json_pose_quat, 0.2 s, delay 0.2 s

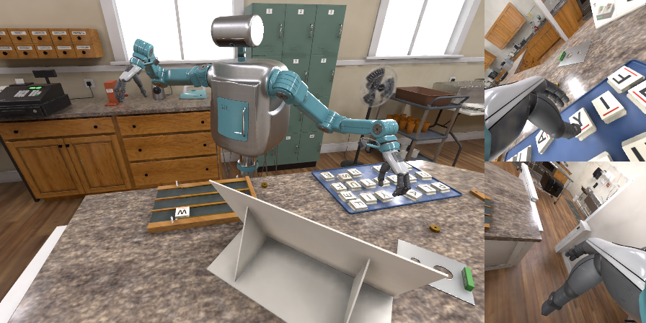R 421 -342 314, 0 0 -100, 100 0 0, 96, tips 15 -12 123, 21 106 124, 4 106 125. L 37 696 57, 2 1 -100, -56 -83 -2, 51, tips 15 -14 124, 21 -80 126, 4 -80 126. Base. Camera 908 709 542, -68 -56 -48, -63 77 -1
{"right": {"position": [0.421, -0.342, 0.314], "rotation": [0.001, 0.707, 0.707, 0.001], "gripper": 0.096, "thumb": [0.015, -0.012, 0.123], "index": [0.021, 0.106, 0.124], "middle": [0.004, 0.106, 0.125]}, "left": {"position": [0.037, 0.696, 0.057], "rotation": [0.006, -0.957, 0.291, -0.007], "gripper": 0.051, "thumb": [0.015, -0.014, 0.124], "index": [0.021, -0.080, 0.126], "middle": [0.004, -0.080, 0.126]}, "base": [0.000, 0.000, 0.000]}

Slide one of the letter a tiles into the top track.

{"left": {"position": [-0.039, 0.767, 0.055], "rotation": [0.008, -0.984, 0.178, -0.002]}}
